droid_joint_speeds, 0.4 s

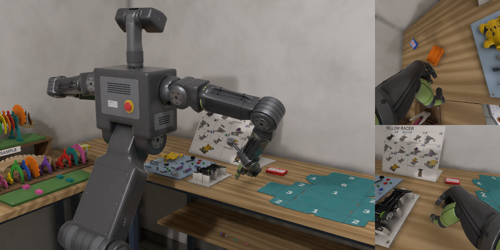R joints 11 85 -66 119 -61 -18 168, 344 -278 43, 18 57 -80, 98 -11 14, 17, tips 15 24 124, 15 69 125, 6 44 75, -10 40 66, -22 39 60. L joints -2 83 -18 138 47 -84 76, 297 355 114, -29 0 -96, -86 -44 26, 17, tips 17 -24 107, 17 -70 108, 6 -43 74, -10 -40 66, -21 -39 60. Torso joints 454. Base. Camera -1152 -1131 664, 78 59 -23, 60 -80 0

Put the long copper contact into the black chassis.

[0.00, -0.01, 0.00, -0.01, -0.01, 0.00, 0.00, 0.82, 0.000, 0.000, 0.000, 0.000, 0.000, 0.000, 0.000, 0.000, 0.000, 0.000, 0.000, 0.000, 0.000, 0.000, 0.000, 0.60, -0.62, -0.61, 0.12, -0.27, -0.27, -0.30, 0.83, 0.000, 0.000, 0.000, 0.000, 0.000, 0.000, 0.000, 0.000, 0.000, 0.000, 0.000, 0.000, 0.000, 0.000, 0.000, 0.003, 0.000, 0.000, 0.000]
